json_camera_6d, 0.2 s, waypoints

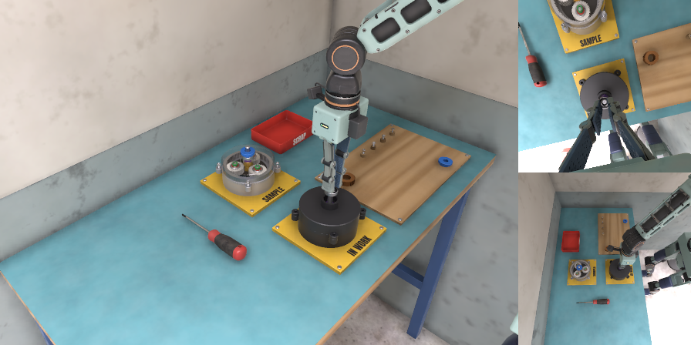R 152 16 941, 1 80 60, 69 -44 57, 14. Base. Camera 1583, -1 -80 -60
{"arm": {"position": [0.152, 0.016, 0.941], "rotation": [-0.720, -0.415, 0.556, 0.693, -0.438, 0.572], "gripper": 0.014}, "base": [0.000, 0.000, 0.000]}

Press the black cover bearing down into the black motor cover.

{"arm": {"position": [0.152, 0.016, 0.941], "rotation": [-0.714, -0.416, 0.562, 0.700, -0.440, 0.563], "gripper": 0.015}, "base": [0.000, 0.000, 0.000]}
